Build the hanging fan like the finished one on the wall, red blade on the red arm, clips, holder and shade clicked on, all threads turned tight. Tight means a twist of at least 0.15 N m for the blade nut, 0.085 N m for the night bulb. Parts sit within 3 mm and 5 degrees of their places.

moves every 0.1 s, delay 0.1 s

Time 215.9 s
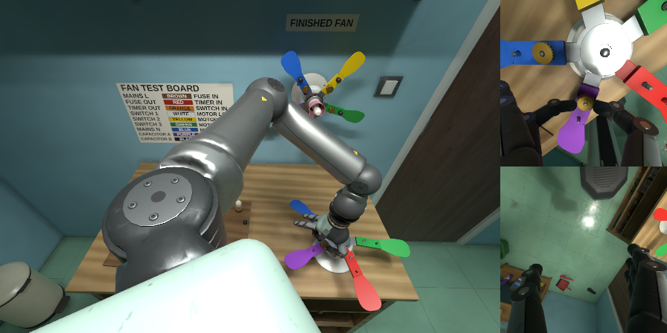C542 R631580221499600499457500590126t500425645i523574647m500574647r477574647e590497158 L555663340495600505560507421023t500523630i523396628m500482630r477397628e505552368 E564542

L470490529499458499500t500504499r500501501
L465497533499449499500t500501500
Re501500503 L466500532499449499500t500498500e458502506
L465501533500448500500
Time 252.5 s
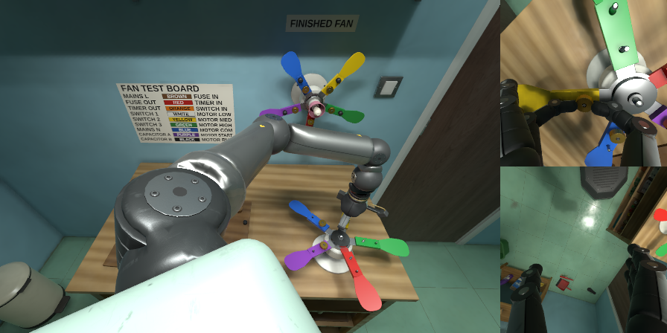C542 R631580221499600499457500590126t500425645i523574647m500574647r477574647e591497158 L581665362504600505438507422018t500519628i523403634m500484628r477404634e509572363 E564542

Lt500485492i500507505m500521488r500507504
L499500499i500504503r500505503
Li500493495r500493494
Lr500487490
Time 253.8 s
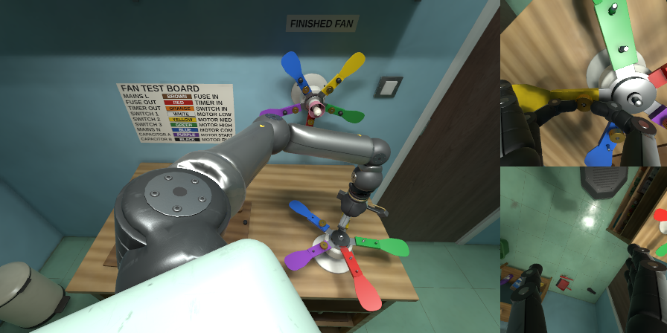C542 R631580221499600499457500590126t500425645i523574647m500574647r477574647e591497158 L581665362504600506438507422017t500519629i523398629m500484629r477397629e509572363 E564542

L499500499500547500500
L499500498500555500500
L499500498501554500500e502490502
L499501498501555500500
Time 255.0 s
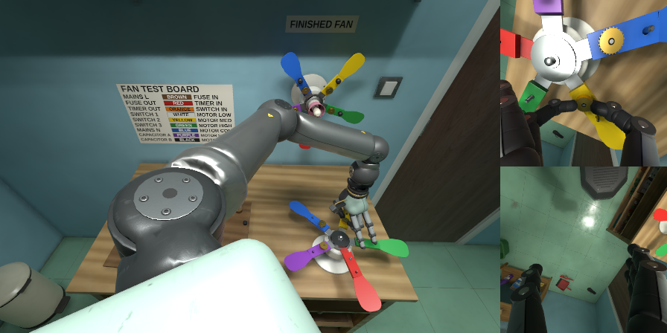C542 R631580221499600499457500590126t500425645i523574647m500574647r477574647e591497158 L581666361502600493473507596017t500519629i523398629m500484629r477397629e512563363 E564542

L496500498501556500500
L496500498501555500500e514489494
L496500498501555501500e516488492
L496500499501555501500e516490493
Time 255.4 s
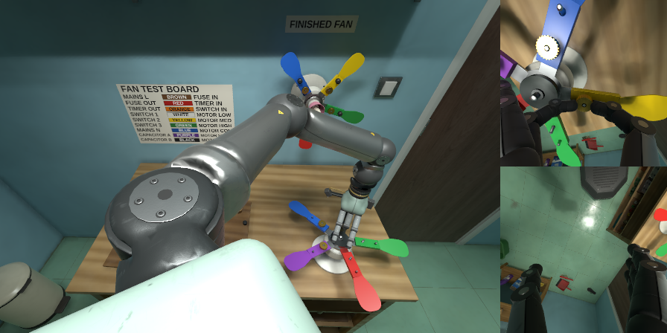C542 R631580221499600499457500590126t500425645i523574647m500574647r477574647e590497158 L581665361497600494553506584017t500519629i523398629m500484630r477397629e517558362 E564542

L496500499501555501500e514488493
L496500499501556501500e512488492
L496500499501555501500e508497496
L497500500501555501500
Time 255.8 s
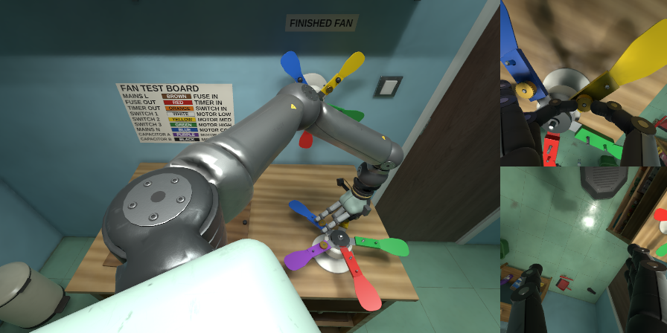C542 R631580221499600499457500590126t500425645i523574647m500574647r477574647e590496158 L580665361494600499598506518017t500519629i523398629m500484629r477397629e521551359 E564542

L497500500501555501500e505498498
L497500500501555501500
Re502501505 L497500500501555501500e499500501
L498500500501556501500
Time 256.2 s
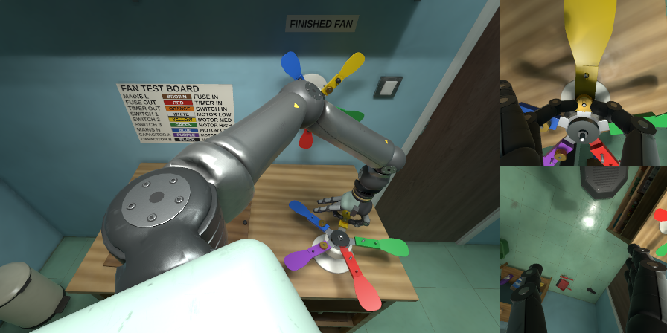C542 R631580221499600499457500590126t500425645i523574647m500574647r477574647e590497158 L581665362495600504580507440017t500519629i523398629m500484630r477397629e522550359 E564542

L498500500500551500500
L498500500500533500500
hold
hold
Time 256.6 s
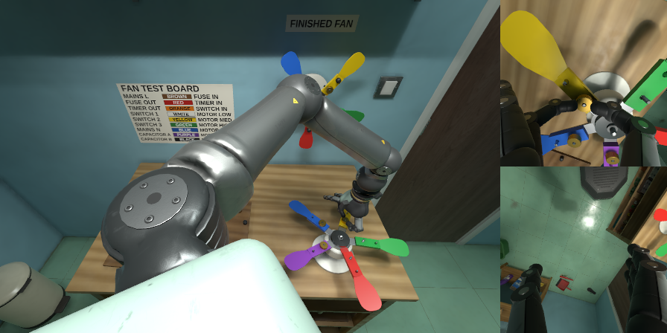C542 R631580221499600499457500590126t500425645i523574647m500574647r477574647e590497158 L581665362499600506523506403017t500519629i523397629m500484630r477397629e521548359 E564542

hold
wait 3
Lt500492496i500499499m500511494
L498500500501499500500t500499500i500499500m500501500
Lt500501500i500501500m500499500
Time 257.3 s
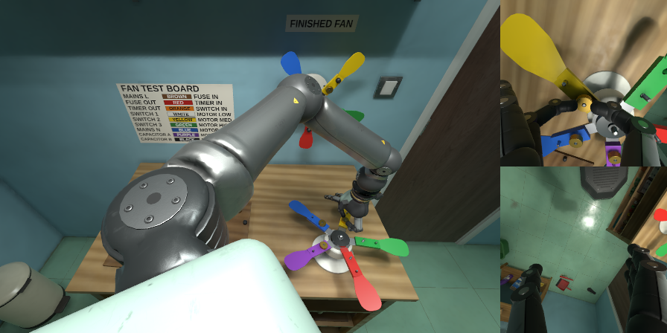C542 R631580221499600499457500590126t500425645i523574647m500574647r477574647e590497158 L581665362499600507522507403017t500519629i523397629m500484630r477397629e521548359 E564542

L498500500500496500500i500501500
L498499500499482500500t500501500i500500501m500499500
L498497500499467499500t500502500i500499500m500499500
L499497499500459499500t500505499m500495500
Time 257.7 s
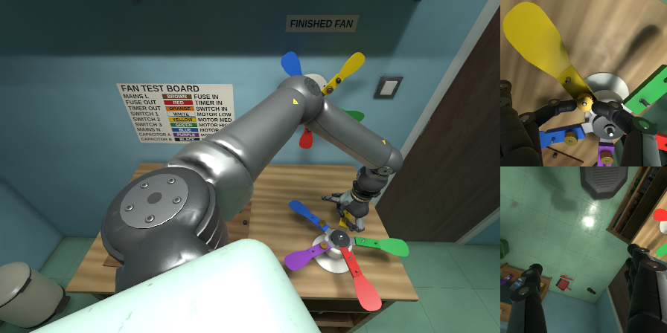C542 R631580221499600499457500590126t500425645i523574647m500574647r477574647e590497158 L581665362497600506540507408020t500520629i523398629m500483630r477397629e522548359 E564542

L499498499500456500500t500509500m500491500
L498499499500456500500t500509500m500493500
L499499499500457500500t500504500
L499499499499457500500m500498501
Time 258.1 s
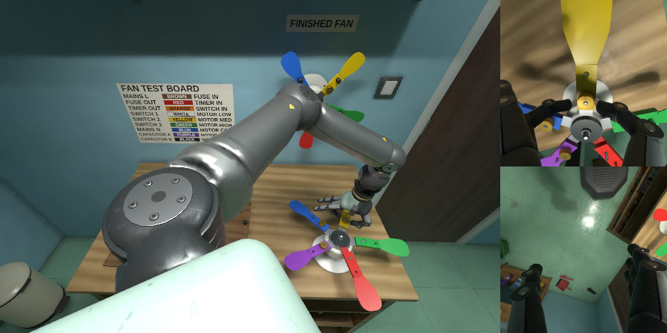C542 R631580221499600499457500590126t500425645i523574647m500574647r477574647e590497158 L580665361494600504587507451035t500528629i523398629m500476630r477397629e521553360 E564542

L499499499499457499500t500499500
L499499499500458499500
L499499498500458500500
L499499498500457500500
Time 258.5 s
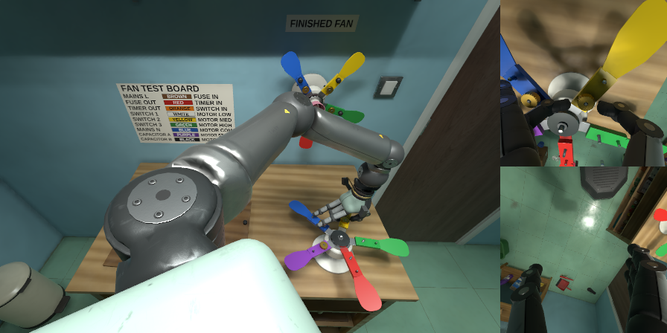C542 R631580221499600499457500590126t500425645i523574647m500574647r477574647e590497158 L580664361494600499599507514036t500528629i523398630m500474631r477397629e520557360 E564542

L499500498500457500500
L499500499499457499500
L499499499499458499500
L499499499500457500500e497507501
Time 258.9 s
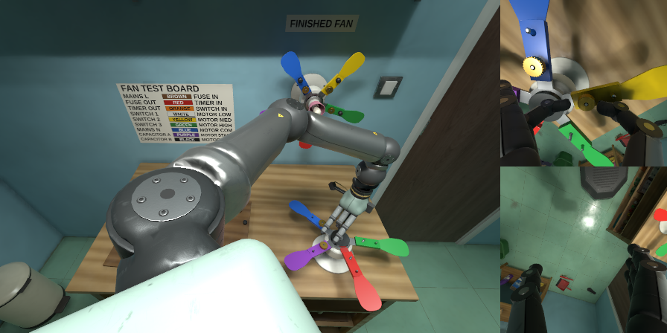C542 R631580221499600499457500590126t500425645i523574647m500574647r477574647e590497158 L580665361496600495570507571036t500528629i523398630m500474631r477397629e517561361 E564542

L500499499500457500500
L500499499499457500500
L499499498499456500500
L500499499500456499500
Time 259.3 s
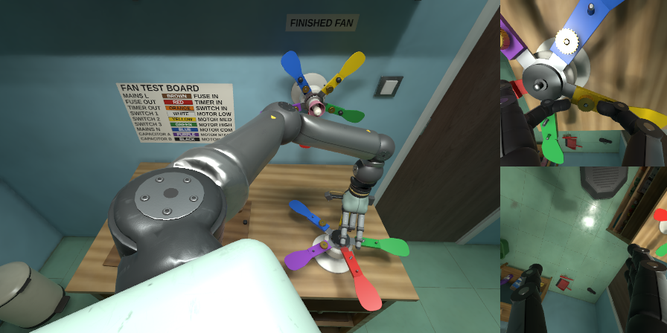C542 R631579221499600499457500590126t500425645i523574647m500574647r477574647e590496158 L581664361499600493513507599036t500528629i523398630m500474631r477397629e514564363 E564542

L500500500500457499500e494504502
L500500499500457500500
L500499499499457500500
L499499500499456500500
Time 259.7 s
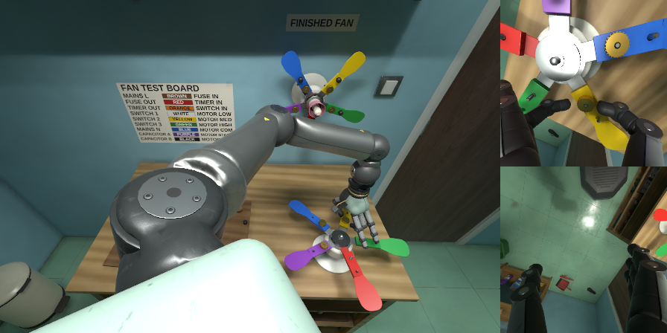C542 R631579221499600499457500590126t500425645i523574647m500574647r477574647e590496158 L581664361503600494450507586036t500528629i523398630m500474631r477397629e511567364 E564542

L499499500500457499500
L500500499500457499500
L499501499500459500500
L499501500500475500500
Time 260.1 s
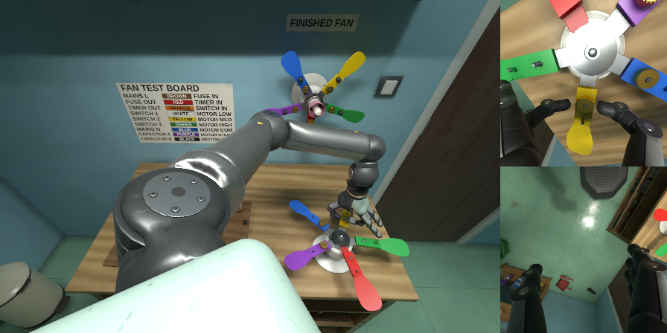C542 R631579221499600499457500590126t500425645i523574647m500574647r477574647e590496158 L582664361507600497408507538036t500528629i523398630m500474631r477397629e507570364 E564542

L499501499500492500500
L499501499
hold
L499499499
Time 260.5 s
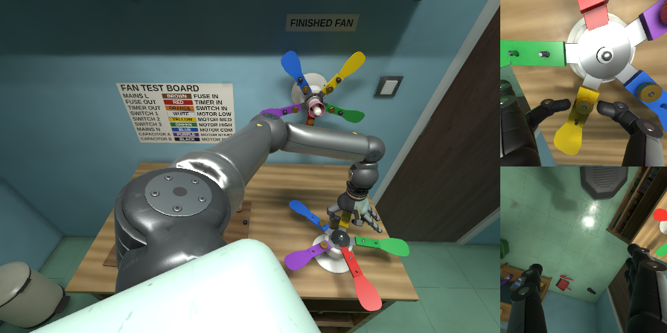C542 R631579221499600499457500590126t500425645i523574647m500574647r477574647e590496158 L581665361507600498403507524036t500528629i523398630m500474631r477397629e507572364 E564542

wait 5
L499499501t500496500m500504500
L500498502500501500500t500493500m500507500
Lt500490500m500510500
Lt500490500m500510500
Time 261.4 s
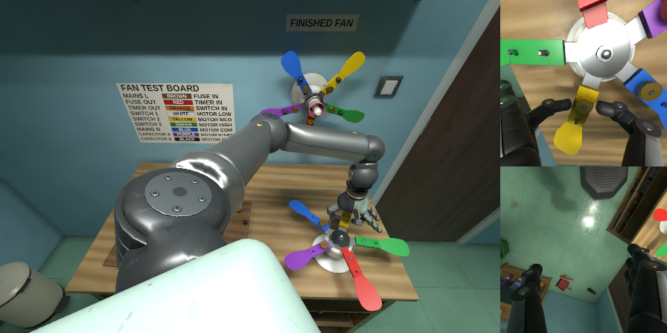C542 R631579221499600499457500590126t500425645i523574647m500574647r477574647e590496158 L582665362507600498403507525031t500525629i523398630m500477631r477397629e507572364 E564542

Lt500492500m500505500
Lt500501499m500506497r500501501
Lt500494494i500502502m500518488r500505504
Lt500487489i500505505m500528479r500506505
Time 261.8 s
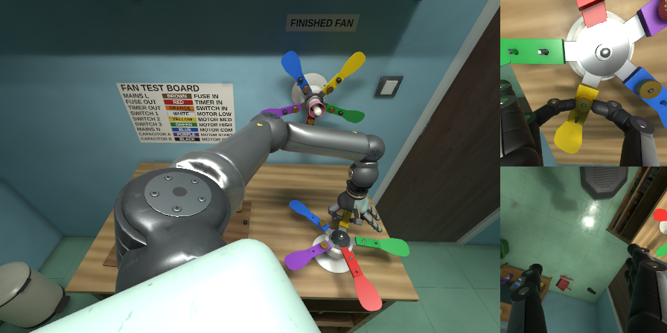C542 R631579221499600499457500590126t500425645i523574647m500574647r477574647e591496158 L582665362507600498404507526020t500519630i523398630m500482632r477397629e507572364 E564542

Lt500483488i500508506m500529477r500506505
Lt500481489i500507506m500528481r500506505
Lt500484492i500506505m500524486r500506505
Lt500488494i500507505m500519490r500507505
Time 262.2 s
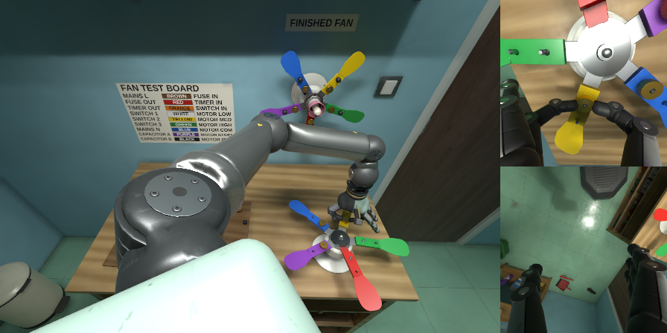C542 R631580221499600499457500590126t500425645i523574647m500574647r477574647e590496158 L582665362506600498404507526018t500521628i523405635m500485630r477403634e507572364 E564542

Lt500490495i500494494m500516492r500493494
Li500493494r500489491
Li500493494r500489491
Li500493494
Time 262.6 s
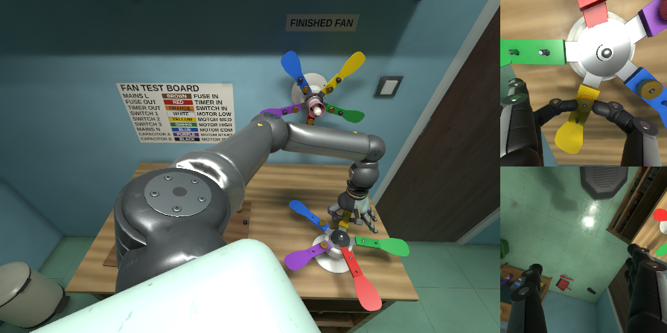C542 R631579221499600499457500590126t500425645i523574647m500574647r477574647e590496158 L582665362506600498404507526018t500521629i523407637m500485630r477402633e507572364 E564542

Li500493494
Li500493494
Li500493494m500517491
hold
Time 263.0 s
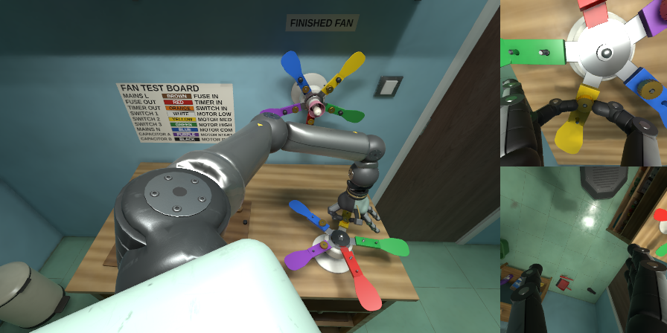C542 R631579221499600499457500590126t500425645i523574647m500574647r477574647e590496158 L582665362506600498404507526018t500520629i523404634m500485630r477397628e507572364 E564542

hold
hold
L498499499500524500500
L498499499500548500500
L498499499501557500500e509489498
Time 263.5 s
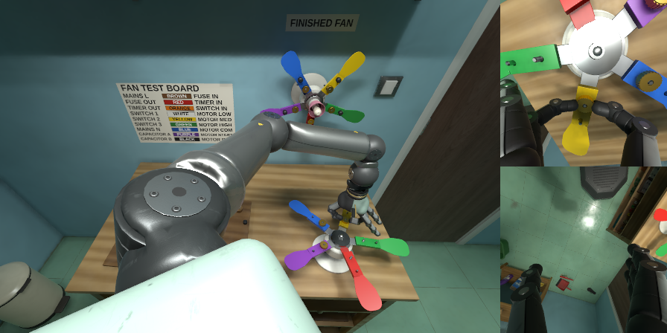C542 R631579221499600499457500590126t500425645i523574647m500574647r477574647e590496158 L582665362506600497413507548018t500520629i523401632m500485630r477397628e508571364 E564542

L498499499501557500500
L498499499501557500500
L498499499500557500500
L497499500500558500500
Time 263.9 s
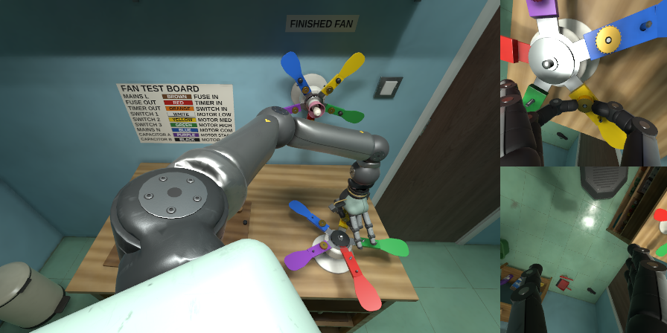C542 R631580221499600499457500590126t500425645i523574647m500574647r477574647e591497158 L581666361502600493479507598017t500520629i523401632m500485630r477397628e511567363 E564542

L497499500501558500500
L497499500501558500500e515488494
L498499500501557500500
L499501500501558500500i500494495
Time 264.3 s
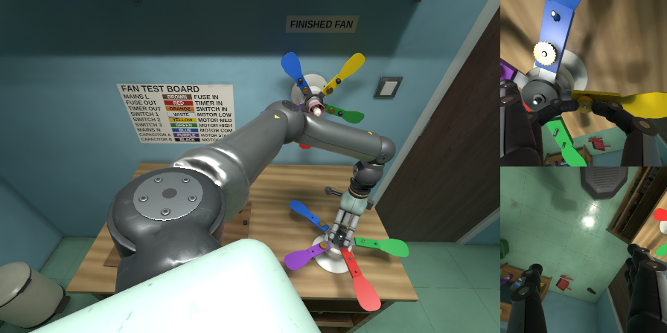C542 R631580221499600499457500590126t500425645i523574647m500574647r477574647e591497158 L581666362497600494561506579017t500520629i523401632m500486630r477397628e516563362 E564542

L499501499501557501500
L499501499501559501500i500496496
L499501499500555500500
L498501499500542500500
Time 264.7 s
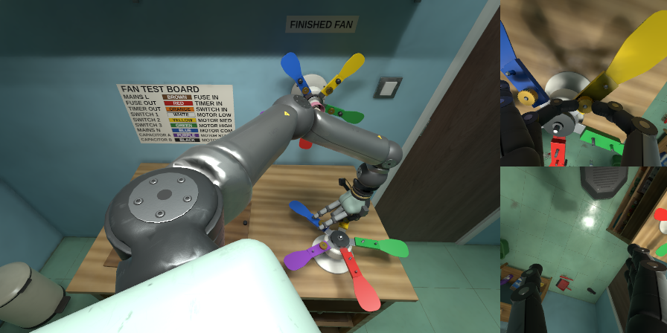C542 R631581221499600499457500590126t500425645i523574647m500574647r477574647e591497158 L580666362494600499600506506017t500520629i523397628m500486630r477397628e519559360 E564542

L498501498501527500500
L498501498501520500500e506493497
L498501498500519500500
L497501498500520501500
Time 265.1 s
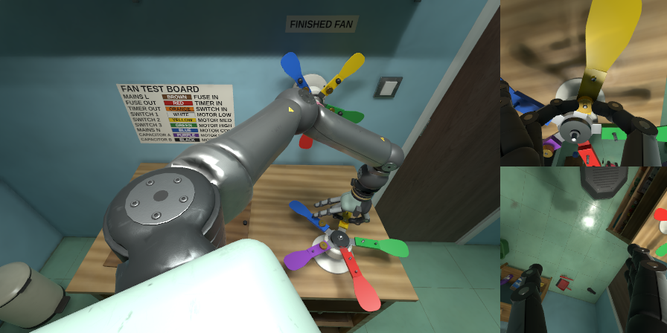C542 R631580221499600499457500590126t500425645i523574647m500574647r477574647e591497158 L581666362494600503593506465017t500520629i523396628m500486630r477397628e521555360 E564542

L497501498500519501500
L497501498500519500500
L497501498500518500500
L497501499500511500500
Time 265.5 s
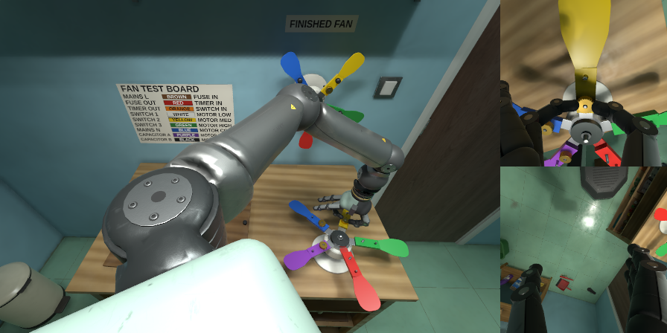C542 R631580221499600499457500590126t500425645i523574647m500574647r477574647e590497158 L581666362495600504580506440017t500520629i523396628m500486630r477397628e521553359 E564542

hold
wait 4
Lt500495498m500508496
L497501498500499500500t500499500m500501500
Lt500501500m500499500
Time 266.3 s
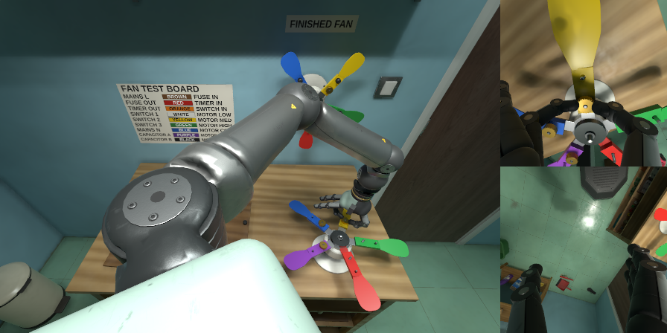C542 R631580221499600499457500590126t500425645i523574647m500574647r477574647e590497158 L581666362495600504576506435017t500521629i523396628m500486630r477397628e521552360 E564542

hold
Lt500501500m500499500
L497498499t500501500m500499500
L493488501500499500500t500505500m500494500
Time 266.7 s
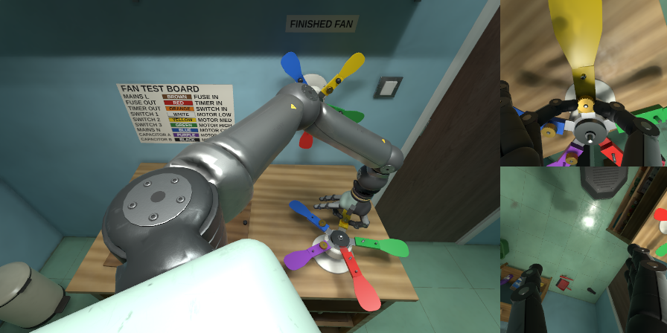C542 R631580221499600499457500590126t500425645i523574647m500574647r477574647e590497158 L580666362495600504576506436020t500523629i523396628m500485630r477397628e521552360 E564542

L485480503500495500500t500508500i500500501m500489500
L466482509500481500500t500508499m500491500r500501501
L449490514499466499500t500503499i500501501
L440497518499457499500t500499500
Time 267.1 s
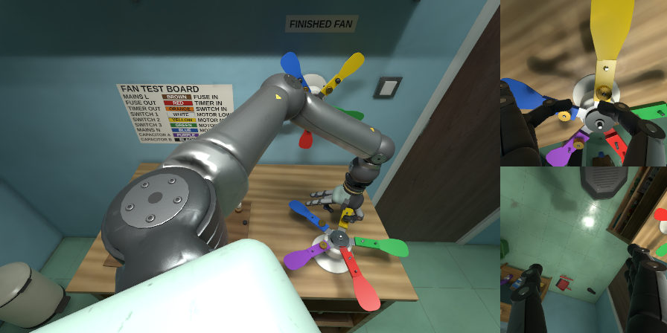C542 R631580221499600499457500590126t500425645i523574647m500574647r477574647e590497158 L570660365494600504587507452036t500530629i523396628m500476631r477397629e513549364 E564542

L437501518499454499500
L438503517499454499500i500498498
L437504516499452500500
L436504514499450500500t500499500
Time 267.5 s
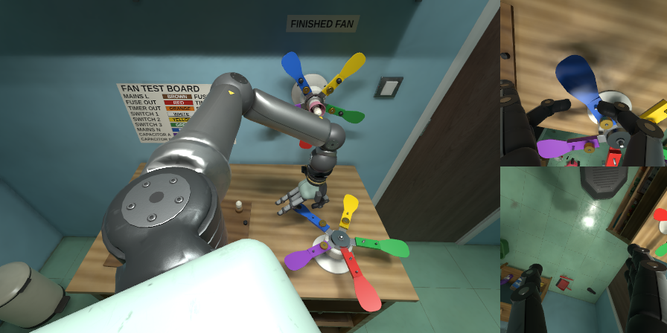C542 R631580221499600499457500590126t500425645i523574647m500574647r477574647e591497158 L544660373495600499598505518036t500528629i523399631m500475631r477398629e487551372 E564542

L436505511499451500500
L436506508500451500500
L435508507500449500500
L436509505500449500500
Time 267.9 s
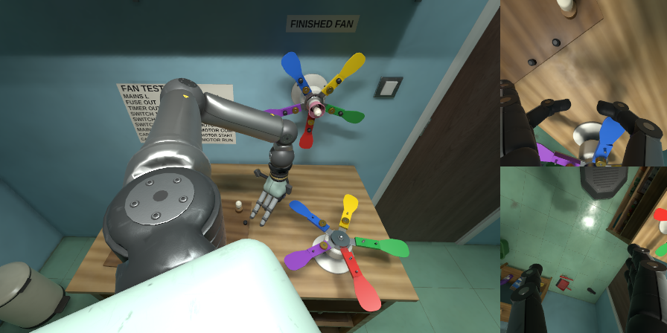C542 R631580221499600499457500590126t500425645i523574647m500574647r477574647e591497158 L517662379497600496559505580035t500528629i523399631m500475631r477398629e459554371 E564542

L435510502500449500500e445501478
L437510500500450500500e446503473
L436511498500448500500
L437513496500448500500
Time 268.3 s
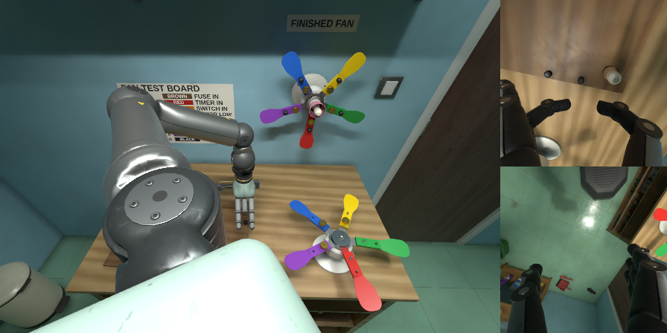C542 R631580221499600499457500590126t500425645i523574647m500574647r477574647e591497158 L489667380501600496486504599035t500528629i523399631m500475631r477398629e433555362 E564542

L437513496500449500500e457502466
L436512497500448500500e460504464
L436512496499448500500e465507463
L438512496499449500500e470507464
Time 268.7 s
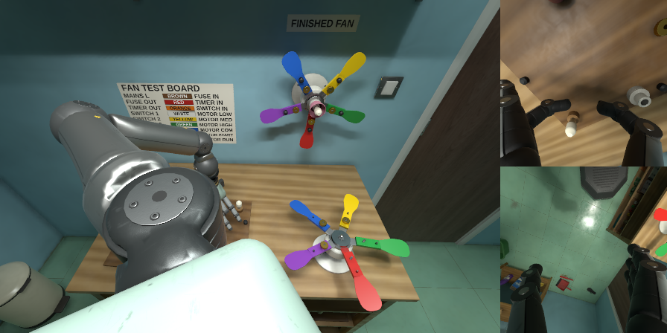C542 R631580221499600499457500590126t500425645i523574647m500574647r477574647e592497158 L462672380503600498420504560035t500528629i523399631m500475631r477398629e414556347 E564542

L438513496500450501500e475509466
L442512497500454501500e479510468
L450511497500461501500e485510474
L460512497500468501500e491510482
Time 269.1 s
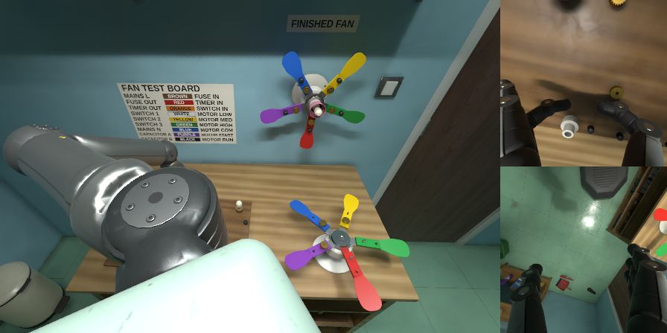C542 R632580221499600499457500590126t500425645i523574647m500574647r477574647e592497159 L436678379503600500400503492035t500528629i523399631m500475631r477398629e402560332 E564542

L469512498500475500500e495511488
L482512499500486500500e498509493
L491511499500494500500e501509499
L497506499
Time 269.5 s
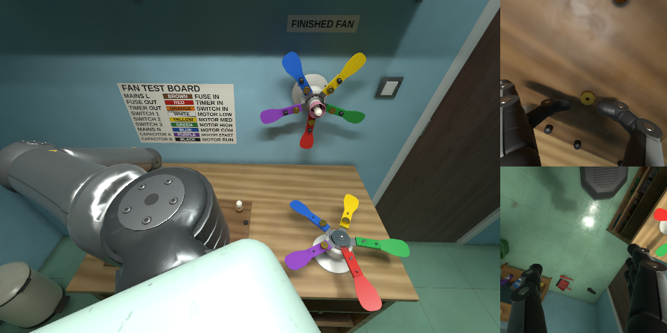C542 R632580221499600499457500590126t500425645i523574647m500574647r477574647e592497159 L424683379503600501408503462035t500528629i523399631m500475631r477398629e400564326 E564542

hold
hold
hold
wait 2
L499500500
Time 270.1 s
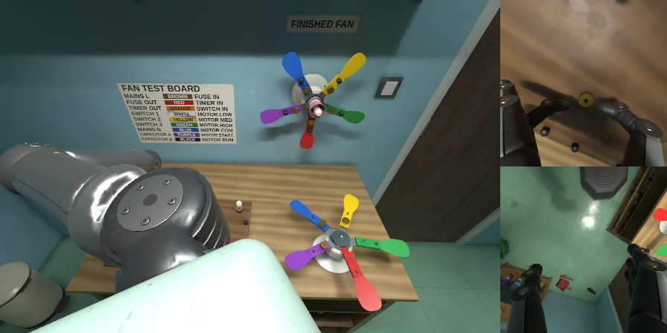C542 R632580221499600499457500590126t500425645i523574647m500574647r477574647e592497159 L424685379503600501408503461035t500528629i523399631m500475631r477398629e400565326 E564542

L498502501500500501500
L497502502
L498503501
L499504500501500500500
